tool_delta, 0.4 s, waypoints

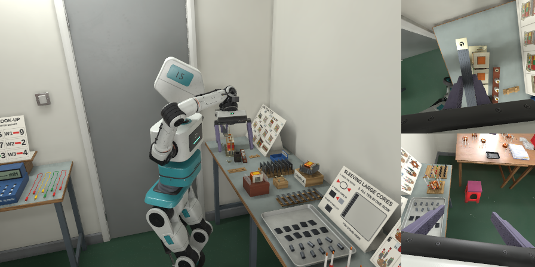R 125 593 1251, 6 77 -64, -100 0 -10, 128. L 134 895 2196, -1 100 0, 99 1 11, 25. Base. Camera 1060, -2 38 92, 100 5 0

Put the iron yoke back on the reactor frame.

R500500501500500500500 L486538478499501513475 B500500500
